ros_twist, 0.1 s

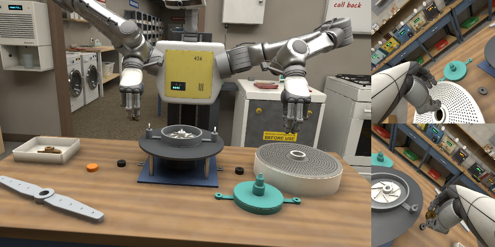R 539 -147 991, 0 -1 -100, 100 4 0, 18, tips 16 33 134, 26 68 135, 7 68 135, -11 47 60. L 581 325 994, 0 0 -100, -100 0 0, 39, tips 14 -23 134, 26 -78 135, 7 -78 135, -11 -43 71. Base. Camera 1382 57 1245, -95 -5 -31, -6 100 4

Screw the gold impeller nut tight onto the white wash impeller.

right_twist: {linear: {x: 0.018, y: 0.218, z: 0.054}, angular: {x: 0.01, y: -0.03, z: 1.06}}
right_gripper: {position: 0.004}
right_thumb: {thumb_x: 0.000, thumb_y: 0.000, thumb_z: 0.000}
right_index: {index_x: 0.000, index_y: 0.000, index_z: 0.000}
right_middle: {middle_x: 0.000, middle_y: 0.000, middle_z: 0.000}
right_ring: {ring_x: 0.000, ring_y: 0.000, ring_z: 0.000}
left_twist: {linear: {x: 0.000, y: 0.000, z: 0.000}, angular: {x: 0.00, y: 0.00, z: 0.00}}
left_gripper: {position: 0.039}
left_thumb: {thumb_x: 0.000, thumb_y: 0.000, thumb_z: 0.000}
left_index: {index_x: 0.000, index_y: 0.000, index_z: 0.000}
left_middle: {middle_x: 0.000, middle_y: 0.000, middle_z: 0.000}
left_ring: {ring_x: 0.000, ring_y: 0.000, ring_z: 0.000}
cmd_vel: {linear: {x: 0.000, y: 0.000}, angular: {z: 0.00}}
